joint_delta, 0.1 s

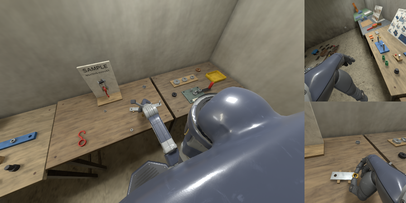R joints 61 -12 -54 107 -18 -54 55, 481 -215 881, 39 31 -86, 62 -78 0, 5, tips 18 32 106, 18 59 108, 7 44 65, -10 42 58, -22 41 53. L joints 99 103 -65 119 69 -107 107, 341 481 1214, 25 8 -97, -3 -100 -9, 96, tips 15 12 123, 21 -106 124, 4 -106 125, -13 -107 122, -28 -104 102. Torso joints 653. Base. Head -36 53. Camera 92 -41 1507, 49 -36 -80, -59 -81 0

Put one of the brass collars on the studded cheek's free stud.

R512499598519608504366495t500503498i501495498m500500500r500500500l500500500 L501499500501499501500500 B500500500
